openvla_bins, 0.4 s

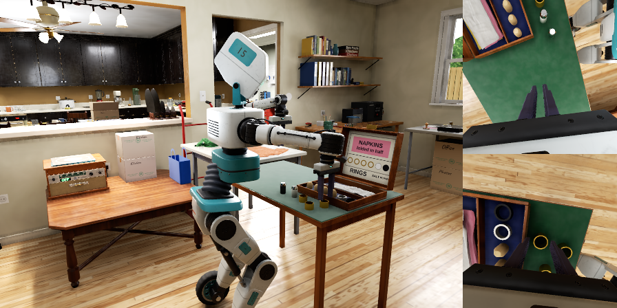R 450 202 1487, 2 98 22, -85 13 -51, 55. L 289 -59 1841, 2 98 22, -94 10 -33, 16. Base. Camera 578, -2 -98 -21

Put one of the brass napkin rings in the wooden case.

128 150 133 128 128 128 109 128 128 128 128 128 128 31 128 128 128
